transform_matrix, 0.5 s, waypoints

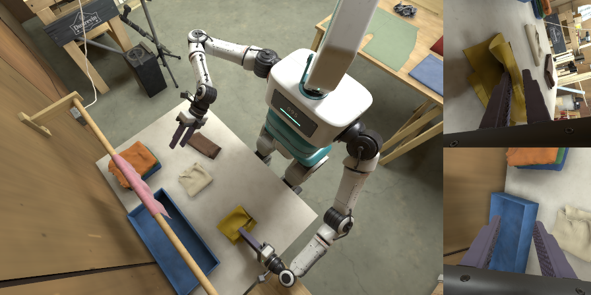R 522 -250 290, 71 2 -70, -70 -3 -71, 50. L 519 177 49, 9 -95 -30, -15 -31 94, 17. Base. Camera 611 214 1152, -24 -35 -91, -78 62 -4
right matrix: 0.034 -0.701 0.712 0.522 -0.999 -0.026 0.023 -0.250 0.002 -0.713 -0.702 0.290; gripper: 0.050
left matrix: 0.984 -0.155 0.088 0.519 0.036 -0.310 -0.950 0.177 0.174 0.938 -0.300 0.049; gripper: 0.017
base: 0.000 0.000 0.000

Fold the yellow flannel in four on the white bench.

right matrix: 0.035 -0.699 0.714 0.522 -0.999 -0.027 0.023 -0.250 0.003 -0.714 -0.700 0.290
left matrix: 0.984 -0.154 0.088 0.516 0.036 -0.310 -0.950 0.243 0.173 0.938 -0.300 0.052
